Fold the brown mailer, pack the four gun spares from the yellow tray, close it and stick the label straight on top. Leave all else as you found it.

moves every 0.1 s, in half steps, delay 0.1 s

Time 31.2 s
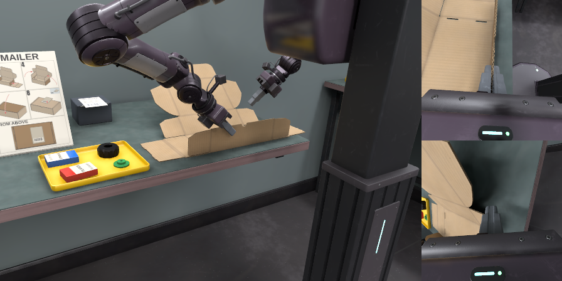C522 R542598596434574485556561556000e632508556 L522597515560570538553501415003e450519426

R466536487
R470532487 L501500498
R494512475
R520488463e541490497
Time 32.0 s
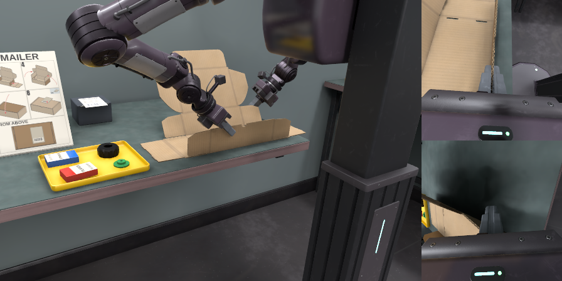C522 R539603585435574484557562555000e635511554 L522598515560570537552500415003e450519426

R499466439508504486500
R478470443509504485500
R454484452509504485500 L498500499499500502500
R438504459508504486500
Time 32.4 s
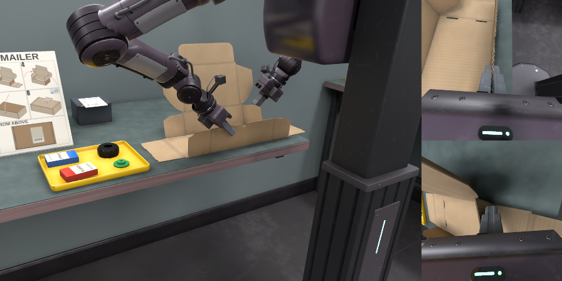C522 R540597573442581490564553556000e643507553 L522597515560570538553500415003e450519426

R431522471507502488500e426520519
R437536485506502490500
R454536498505502491500
R474532501504502493500
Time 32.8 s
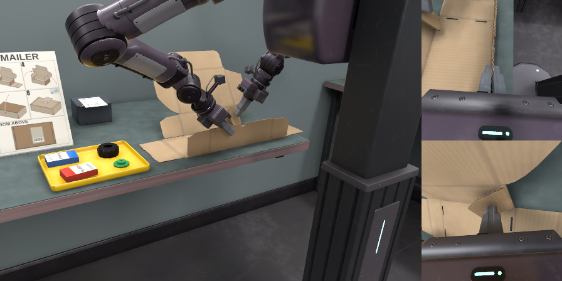C522 R526601567450586497570543557000e629511556 L521597515560571538554501416003e450519426

R490518501
R503504499
R525476496497498505500
R549450496493496512500
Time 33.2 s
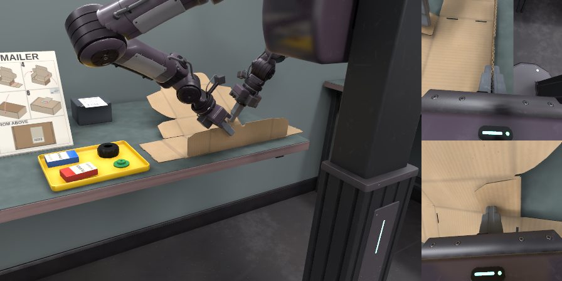C522 R523605567453588499572540557000e624513556 L521598515560571538554501416003e450519426

R566452514491496515500
R571466529491496515500
R573480525492496514500 L504500498
R574488509493496512500
